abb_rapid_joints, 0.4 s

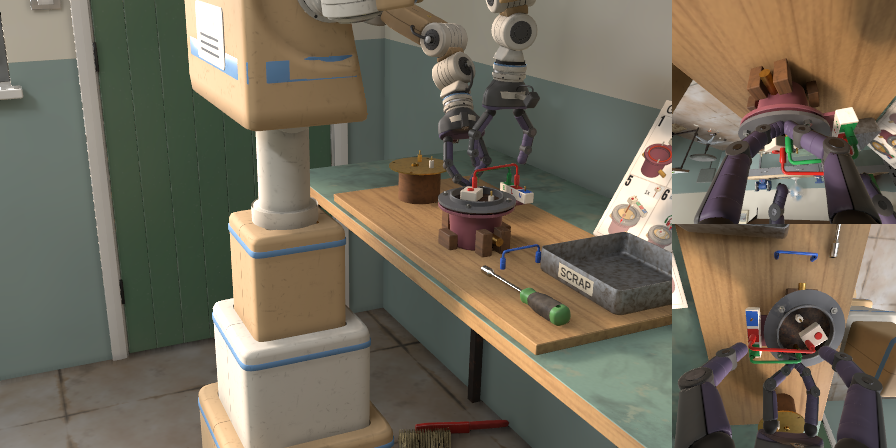R joints 98 9 -111 86 -72 13 -13, 389 -127 183, -7 0 -100, -100 0 7, 84, tips 0 -51 146, 0 49 146. L joints 78 3 -107 73 -41 13 -33, 363 -64 122, -14 -55 -82, 97 -26 1, 0, tips 0 6 144, 0 -4 145. Torso joints 625. Base. Camera -451 -1400 591, 35 87 -34, 93 -37 -1
T_ROB_R: MoveAbsJ [98.1,9.0,-110.8,86.0,-71.6,12.7,-12.7], vmax, fine, tool0;
T_ROB_R: g_MoveTo 83.9;
T_ROB_R: Set_thumb [0.0,-51.1,145.7];
T_ROB_R: Set_index [0.0,49.4,146.3];
T_ROB_L: MoveAbsJ [78.3,3.0,-107.1,72.6,-40.5,13.1,-33.2], vmax, fine, tool0;
T_ROB_L: g_MoveTo 0.0;
T_ROB_L: Set_thumb [0.0,6.2,144.2];
T_ROB_L: Set_index [0.0,-3.7,145.2];
Set_torso [624.6];
Set_base [0.0,0.0,0.0];

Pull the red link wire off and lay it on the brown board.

T_ROB_R: MoveAbsJ [100.0,9.7,-111.9,89.5,-69.7,13.1,6.0], vmax, fine, tool0;
T_ROB_R: g_MoveTo 58.2;
T_ROB_R: Set_thumb [0.0,-41.8,145.8];
T_ROB_R: Set_index [0.0,30.4,146.3];
T_ROB_L: MoveAbsJ [77.6,2.3,-107.6,71.6,-40.5,13.1,-33.4], vmax, fine, tool0;
T_ROB_L: g_MoveTo 0.2;
T_ROB_L: Set_thumb [0.0,-16.0,131.5];
T_ROB_L: Set_index [0.0,30.2,122.3];
Set_base [0.0,-0.1,0.0];
